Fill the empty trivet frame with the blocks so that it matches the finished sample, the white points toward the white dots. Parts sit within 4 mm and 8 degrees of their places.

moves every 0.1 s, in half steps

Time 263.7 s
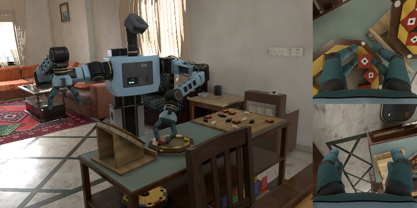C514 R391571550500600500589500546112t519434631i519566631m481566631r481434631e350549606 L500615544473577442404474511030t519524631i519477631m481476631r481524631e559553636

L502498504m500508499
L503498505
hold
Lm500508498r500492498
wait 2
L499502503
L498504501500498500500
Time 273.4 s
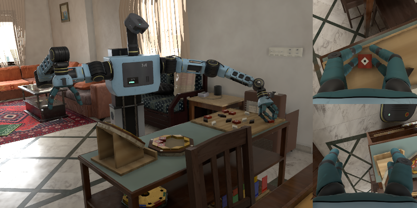C514 R392571551500600500589500546112t519434631i519566631m481566631r481434631e350549606 L659622629517580442404500473014t519517629i519487628m481477631r481524630e585554693

L499468503
L498460501
L498468501r500498500
hold
L499492503
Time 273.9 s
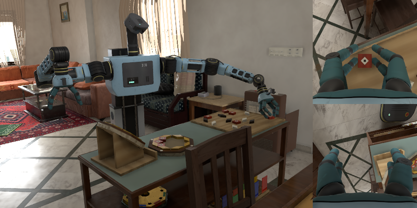C514 R392571551500600500589500546112t519434631i519566631m481566631r481434631e350549606 L660616629517580442404501473029t519523631i519477631m481475632r481525632e585551695

Lm500502499r500497500
Lm500503499
hold
Lr500497499
L496498500m500503499
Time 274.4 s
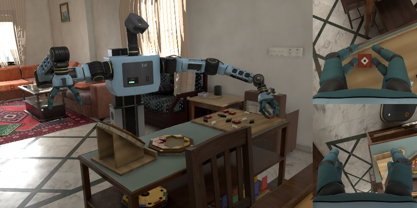C514 R392571551500600500589500546112t519434631i519566631m481566631r481434631e350549606 L660616629517580442404500473029t519523631i519477631m481476631r481524632e585551696

L486490493498498501500
L473482484498496501500m500504499r500496499
L445478469499494503500
L420478454499494503500
L399482442498494505500r500496499
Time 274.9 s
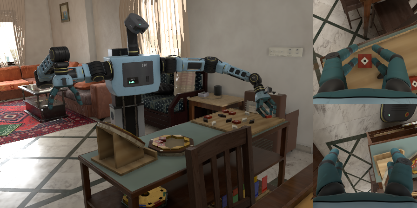C514 R392571551500600500589500546112t519434631i519566631m481566631r481434631e350549606 L652613624518580442405499470030t519523631i519477631m481476631r481524632e584548702

L387486434496494506500
L380488431496494506500m500505499r500496498
L380490429496494506500
L380492429496496506500
L380494431497496508500
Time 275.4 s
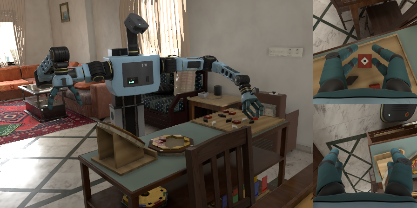C514 R392571551500600500589500546112t519434631i519566631m481566631r481434631e350549606 L629611610518580442406496465030t519523631i519477631m481476631r481524631e583547707

L380494431497496508500m500505499r500495499
Re499500498 L380496431497494508500e508492465
L380496431496494506500e510490455
L380494431496494506500e509490445
L380496431496494506500m500506499r500495500
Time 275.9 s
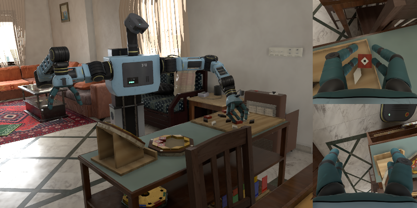C514 R392571550500600500589500546112t519434631i519566631m481566631r481434631e350549606 L601610593517579441408491461030t519523631i519477631m481476631r481524631e585546699

L381496433497494508500
L381496433497494508500
L381496433496494506500r500494499
L381496433496492506500e495498405
L381496433496492506500e486494400
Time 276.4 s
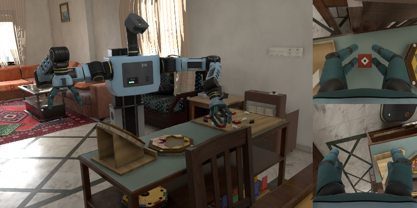C514 R392571550500600500589500546112t519434631i519566631m481566631r481434631e350549606 L575609578516579441411486457030t519523631i519477631m481476631r481524632e585546682

L381494433496492506500
L381496433496492506500
L381496433496492506500r500493498
L381496433496492506500
L381496433496490506500m500506498
